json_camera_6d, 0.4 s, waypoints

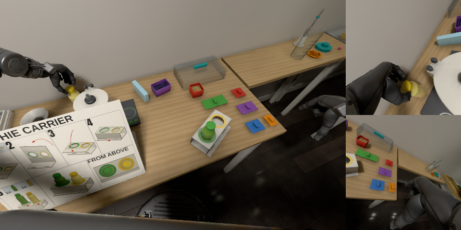R 454 19 509, 0 57 82, 7 -82 57, 71, tips 16 -12 123, 15 104 124, 6 43 74, -9 41 66, -21 39 59. L -442 -121 649, 0 57 82, -11 81 -57, 41, tips 15 -19 124, 21 -75 126, 4 -74 125, -12 -75 122, -28 -77 110. Base. Camera 606, 0 -57 -82
{"right": {"position": [0.454, 0.019, 0.509], "rotation": [-0.998, -0.054, 0.040, 0.067, -0.818, 0.571], "gripper": 0.071, "thumb": [0.016, -0.012, 0.123], "index": [0.015, 0.104, 0.124], "middle": [0.006, 0.043, 0.074], "ring": [-0.009, 0.041, 0.066], "little": [-0.021, 0.039, 0.059]}, "left": {"position": [-0.442, -0.121, 0.649], "rotation": [0.994, 0.094, -0.063, -0.113, 0.814, -0.570], "gripper": 0.041, "thumb": [0.015, -0.019, 0.124], "index": [0.021, -0.075, 0.126], "middle": [0.004, -0.074, 0.125], "ring": [-0.012, -0.075, 0.122], "little": [-0.028, -0.077, 0.110]}, "base": [0.000, 0.000, 0.000]}

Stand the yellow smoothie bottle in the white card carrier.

{"right": {"position": [0.454, 0.019, 0.509], "rotation": [-0.998, -0.053, 0.041, 0.067, -0.818, 0.571], "gripper": 0.071, "thumb": [0.016, -0.013, 0.122], "index": [0.016, 0.106, 0.123], "middle": [0.006, 0.043, 0.075], "ring": [-0.009, 0.041, 0.066], "little": [-0.021, 0.039, 0.059]}, "left": {"position": [-0.442, -0.113, 0.662], "rotation": [0.994, 0.094, -0.062, -0.112, 0.814, -0.570], "gripper": 0.015, "thumb": [0.015, -0.025, 0.124], "index": [0.021, -0.064, 0.125], "middle": [0.004, -0.066, 0.125], "ring": [-0.012, -0.064, 0.122], "little": [-0.027, -0.066, 0.109]}, "base": [0.000, 0.000, 0.000]}
